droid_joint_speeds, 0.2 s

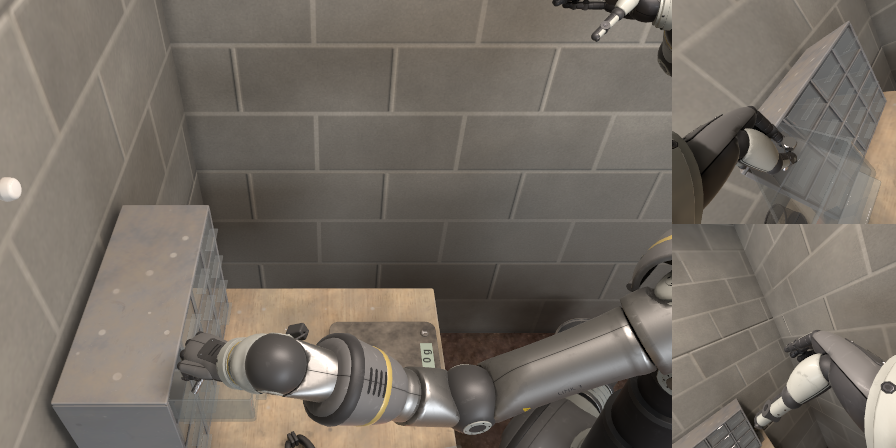R joints 89 36 -36 136 -130 88 -59, 417 -23 638, 41 85 -32, 90 -33 27, 81, tips 13 -10 103, 18 89 104, 3 90 105, -11 90 102, -24 88 86. L joints 41 37 40 74 -153 82 149, 528 652 284, 26 7 -96, -93 -25 -27, 0, tips 13 -31 104, 13 -48 106, 5 -38 54, -9 -36 48, -19 -34 44. Torso joints 350. Camera 51 864 1064, 50 -50 -70, -71 -71 0

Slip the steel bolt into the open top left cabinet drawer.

[0.00, 0.00, 0.00, 0.00, 0.00, 0.00, 0.00, 0.00, 0.000, 0.000, 0.000, 0.000, 0.000, 0.000, 0.000, 0.000, 0.000, 0.000, 0.000, 0.000, 0.000, 0.000, 0.000, -0.13, -0.08, 0.06, -0.01, 0.03, -0.15, -0.06, 1.00, 0.000, 0.000, 0.000, 0.000, 0.000, 0.000, 0.000, 0.000, 0.000, 0.000, 0.000, 0.000, 0.000, 0.000, 0.000, 0.000]
